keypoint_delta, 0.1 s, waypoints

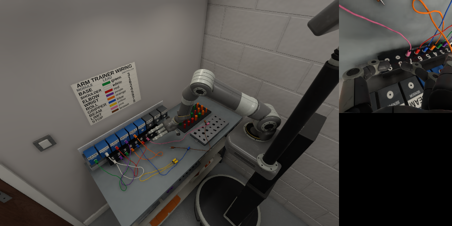R -82 966 841, -60 79 11, -62 -38 -68, 26, tips 0 -26 158, 30 125 157, 0 23 160, -30 125 157. Base. Camera 1084, -1 67 74, 100 2 0

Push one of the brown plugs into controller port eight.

R520487487504502504501503493t500500500i500499501m500500500r500500500 B500500500
